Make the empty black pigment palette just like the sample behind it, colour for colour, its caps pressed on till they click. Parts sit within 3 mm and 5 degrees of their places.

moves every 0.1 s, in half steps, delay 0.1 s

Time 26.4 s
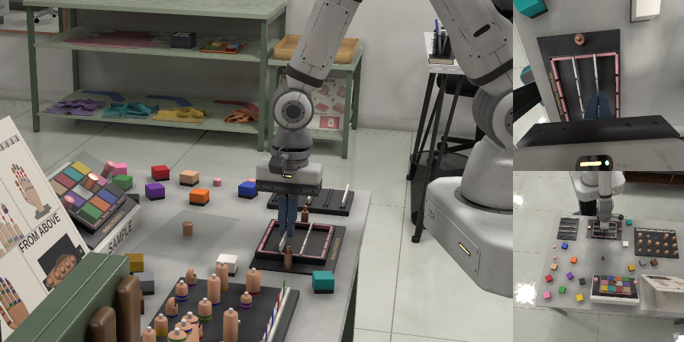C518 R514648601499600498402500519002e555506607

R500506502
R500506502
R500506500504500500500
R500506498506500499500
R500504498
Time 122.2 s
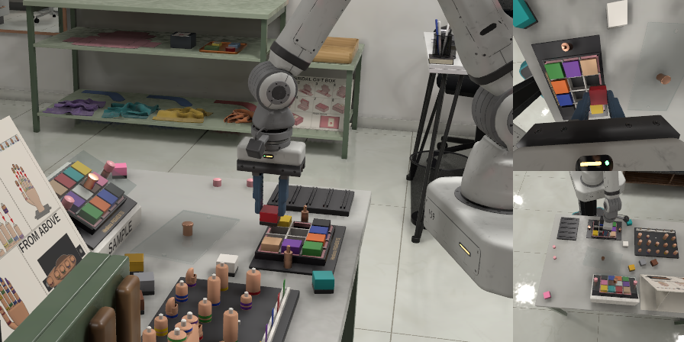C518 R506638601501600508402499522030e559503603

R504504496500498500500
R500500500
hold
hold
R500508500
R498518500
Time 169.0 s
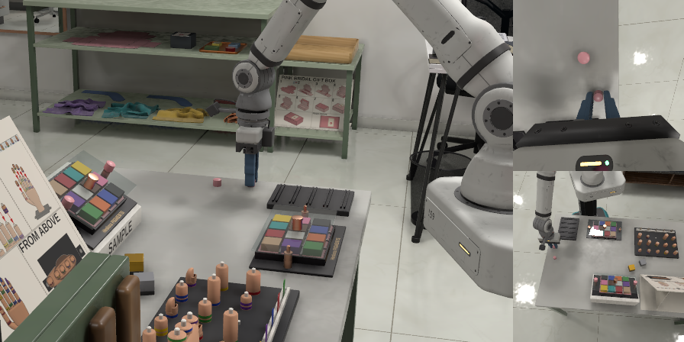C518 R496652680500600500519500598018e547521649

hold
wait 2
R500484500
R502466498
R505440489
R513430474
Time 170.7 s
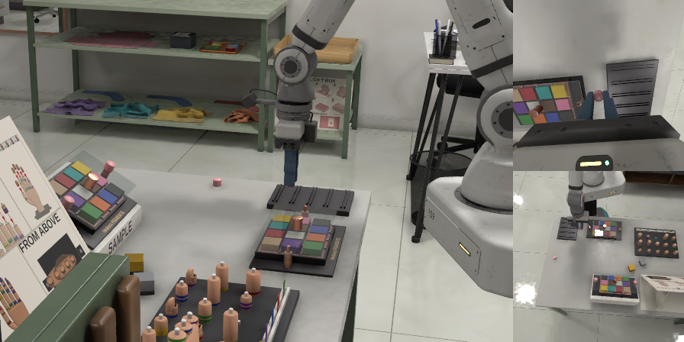C518 R517637636500600501519499598017e566500624

R529516436
R518512462
R508506483
hold
hold
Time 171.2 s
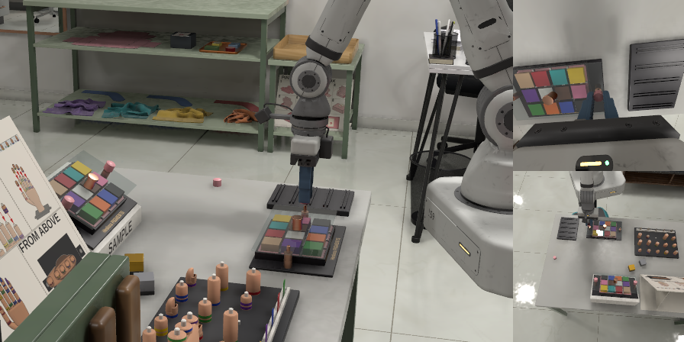C518 R522640624500600500519500598017e567499618

hold
R502504500
R502508498
R502510498
R500508500
R500510500
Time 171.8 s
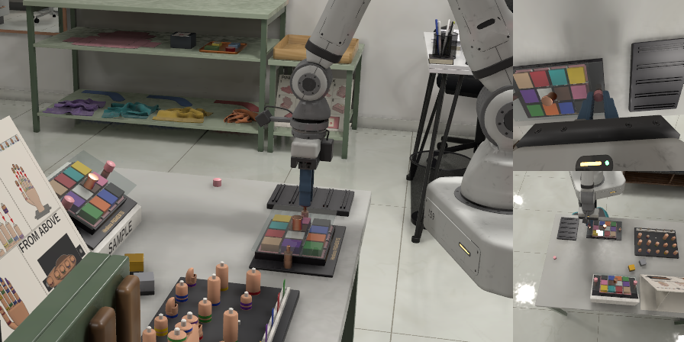C518 R523641624500600500519500598017e566500618

R500510500
R500512500
R500510500
R500512500
R500514500
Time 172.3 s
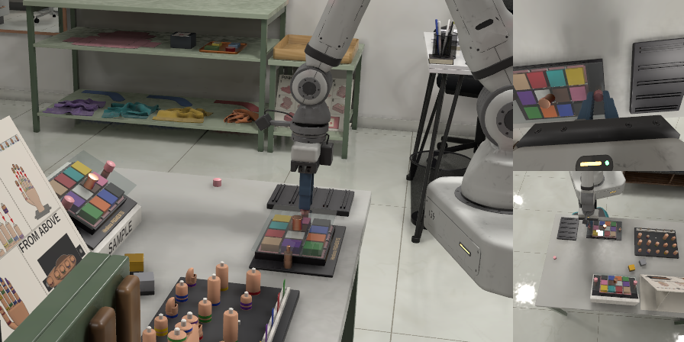C518 R523643624499600500519500598017e564501618

hold
hold
R500506498
R500502498
R500498498
R500496498
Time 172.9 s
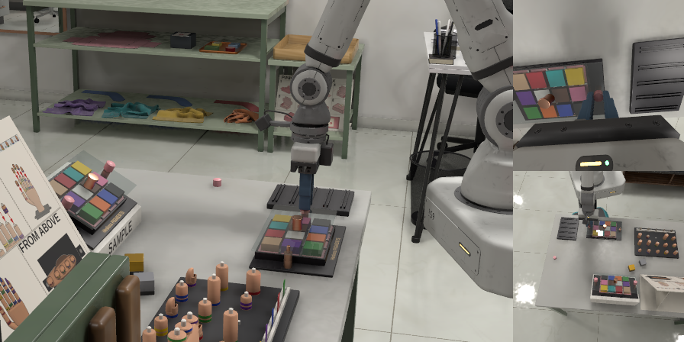C518 R523643624500600500519500598017e564501618

R500494498
hold
hold
R500494498500500500510
R500494498500500500507
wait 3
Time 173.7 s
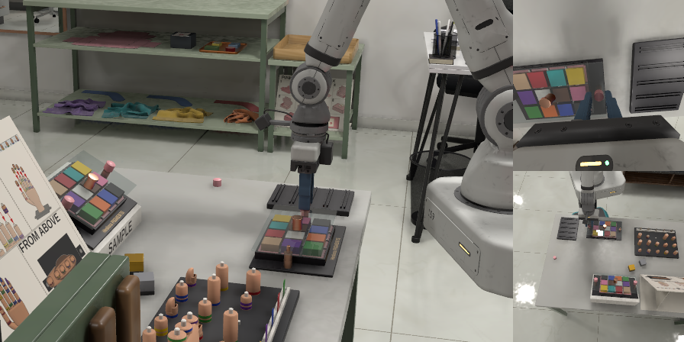C518 R523642624500600500519500598024e565500618

hold
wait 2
R500494502
R500486502
R493476511
R481472524500500500508
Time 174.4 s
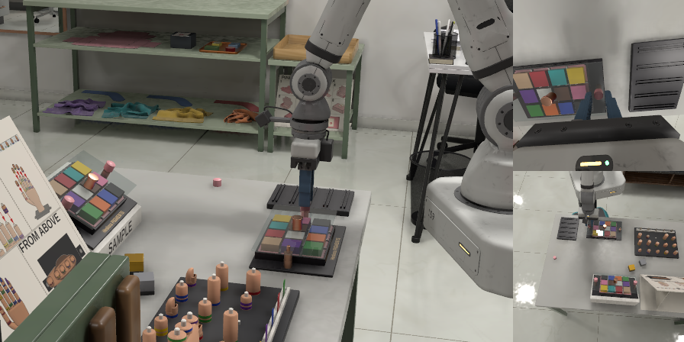C518 R523641624500600500519500598024e566500618

R461474549
R442480571
R426490593
R416498605
R412504611
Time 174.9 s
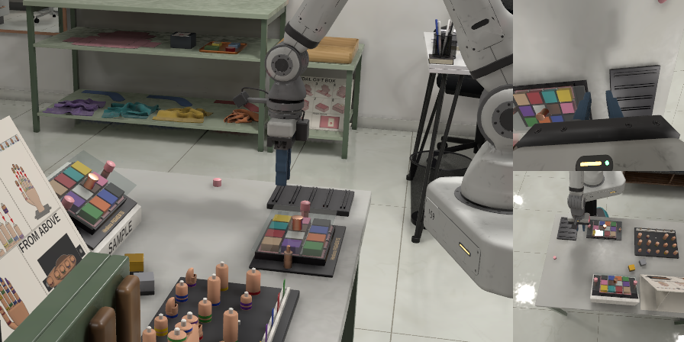C518 R510636640500600500519500598031e564501623

R410510611
R412522611
R412532609
R419538600
R430536587
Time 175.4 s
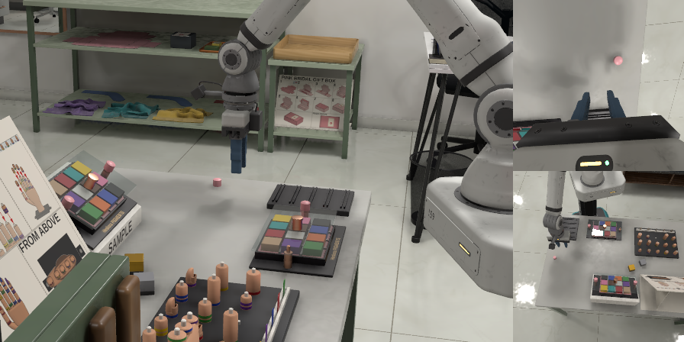C518 R488641667500600500519500598032e549514638

R451528562
R468518538
R486508518500500502500
hold
hold
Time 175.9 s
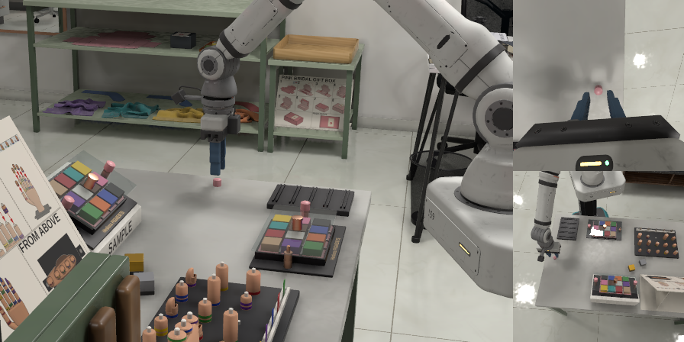C518 R478646679500600500519500598032e541526647

hold
hold
hold
R498508500
R498518498
R500526498
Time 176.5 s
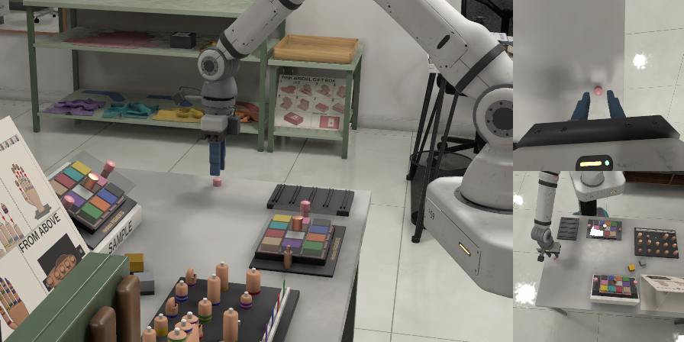C518 R478647679500600500519500598032e541526647

R500528500500500500492
R502524500
R500516500
hold
hold
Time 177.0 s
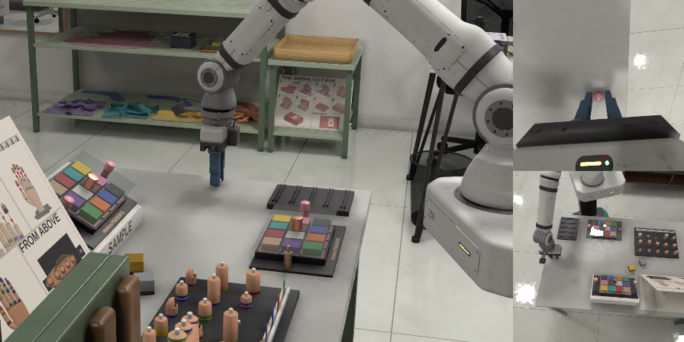C518 R478652679500600500519500598024e539529648

R500500500500500500476
hold
hold
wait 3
R500484500
R502464498
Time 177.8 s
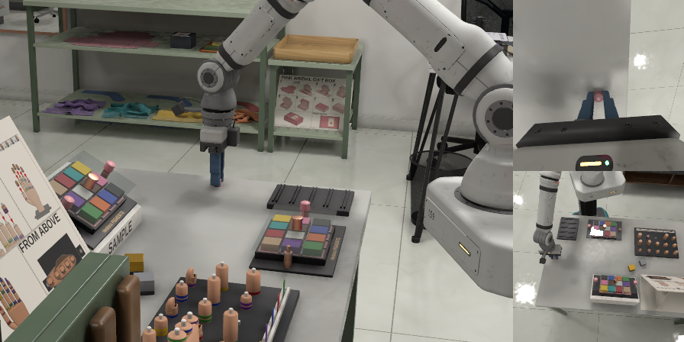C518 R478652679500600500519500598017e539529648

R505440487
R511428473
R519434443
R529450418
R536474393
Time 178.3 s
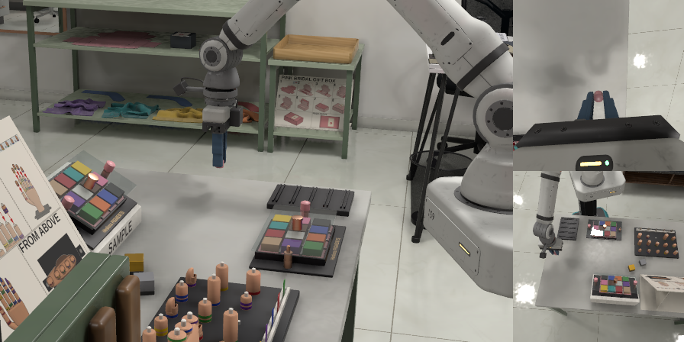C518 R480639673499600500519500598017e545520643

R540490380
R545500372
R545500372
R545500372
R543500372
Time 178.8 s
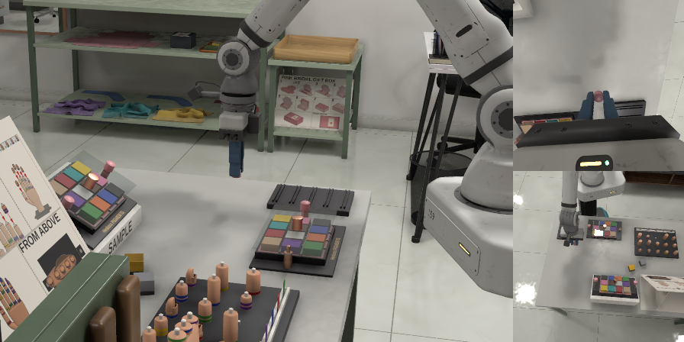C518 R490636644499600501519500598017e552509627

R543500372
R543500372
R543500372
R543500370
R543502370
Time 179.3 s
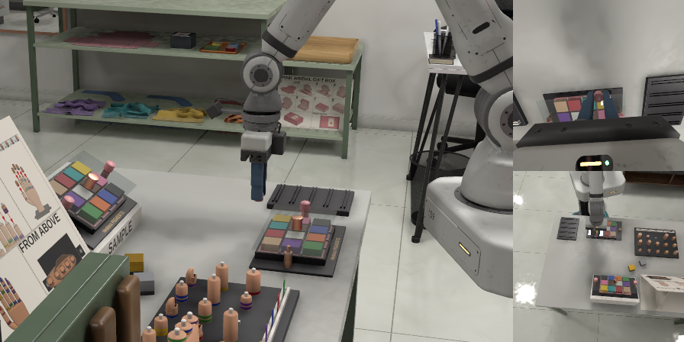C518 R501636612499600501519500598017e559503612

R543508372
R539514383
R532518400
R522516427500500500500
R515512454
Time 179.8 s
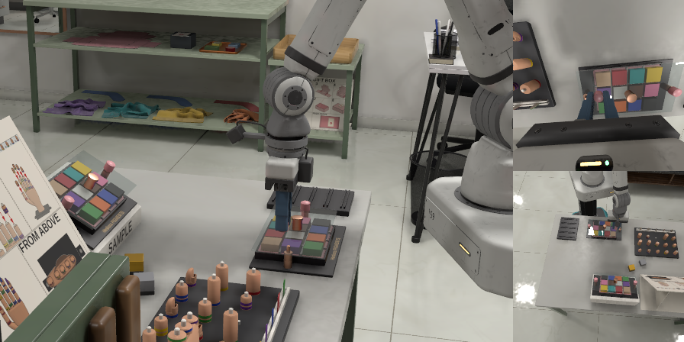C518 R512638583499600500519500598017e562502598

R508506479
hold
hold
R498500500
hold
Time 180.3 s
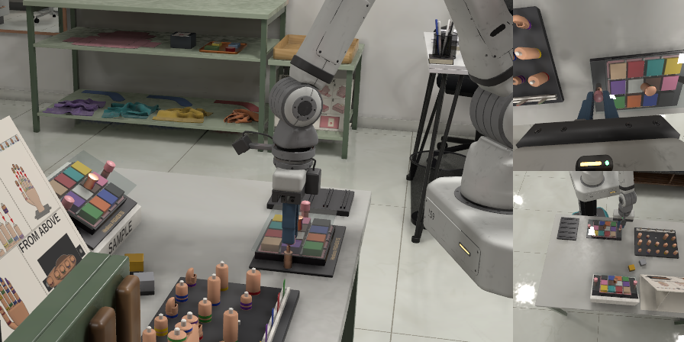C518 R514640577499600500519500598017e562503594

hold
R500504500
R498508502
R498510502
R498508500
R500508500
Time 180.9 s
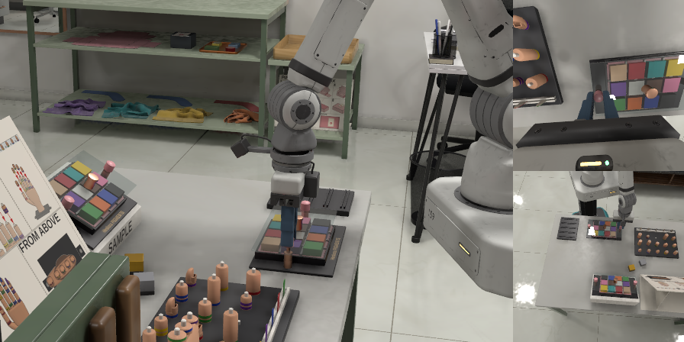C518 R514641577499600500519500598017e561504594

R500510500
R500512500
R500512500
R500512500
R498512500
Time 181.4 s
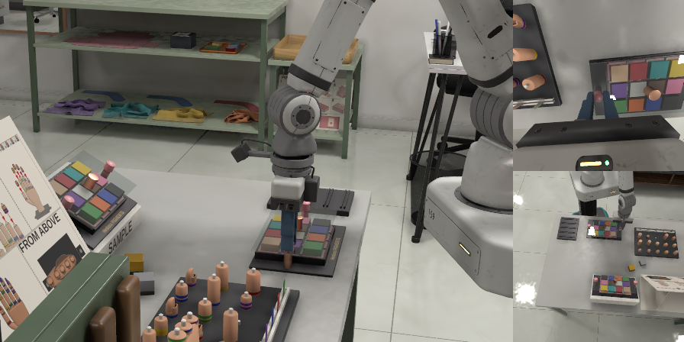C518 R514643577499600500519500598017e559505593

hold
hold
R500508500
R500502500
R500498500
R500496500
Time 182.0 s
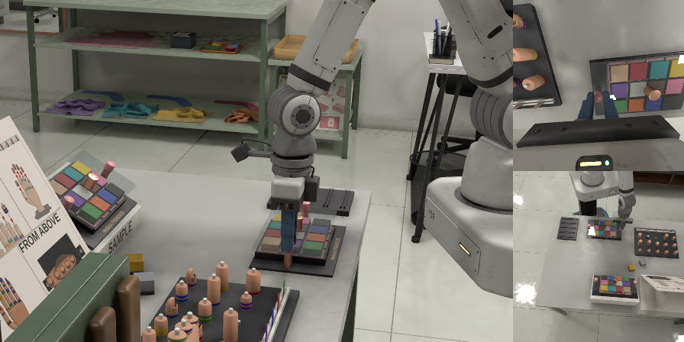C518 R514643577500600500519500598017e559505593

hold
hold
R500496500500500500510
R500496500500500500507
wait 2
R500500500
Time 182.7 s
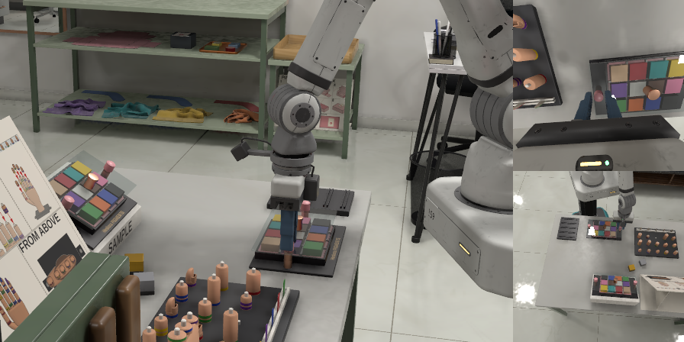C518 R514642577500600500519500598024e560504594

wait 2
R500490500
R500476500500500500540
R500450500500500500540
R500428500500500500540
R502408500500500500540
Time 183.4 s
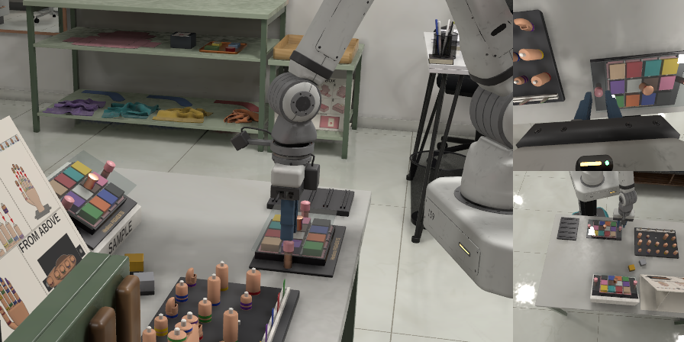C518 R513636577500600500519500598029e563502595

R502400500500500500540
R502402500500500500540
R500416500500500500540
R500438500500500500540
R500462500500500500540
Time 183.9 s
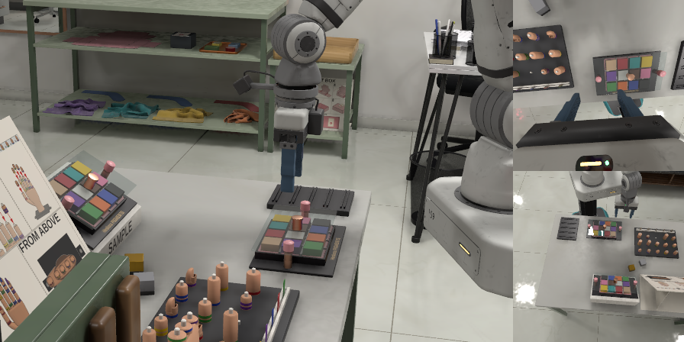C518 R514613577499600500519500598074e580494600

R500482500
hold
hold
hold
hold
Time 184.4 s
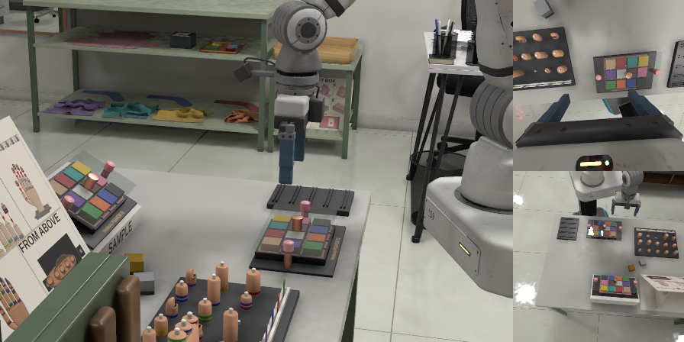C518 R514610577499600500519500598110e583493602

hold
hold
hold
hold
hold
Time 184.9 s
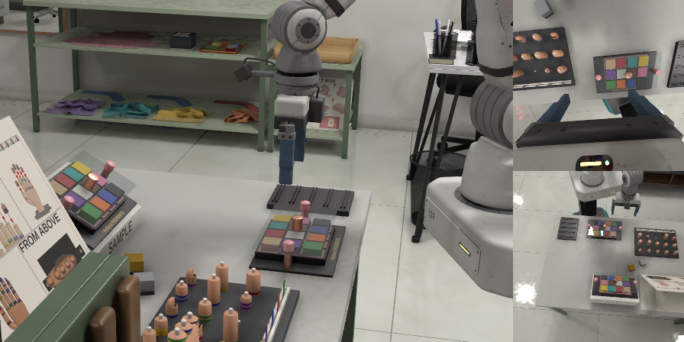C518 R514610577499600500519500598110e583493602

hold
hold
hold
hold
hold
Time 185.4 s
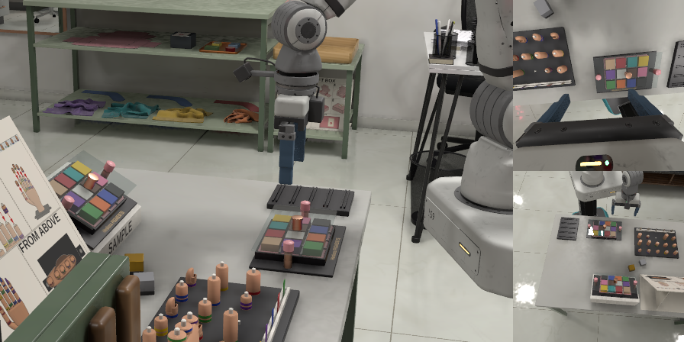C518 R514610577499600500519500598110e583493602

done
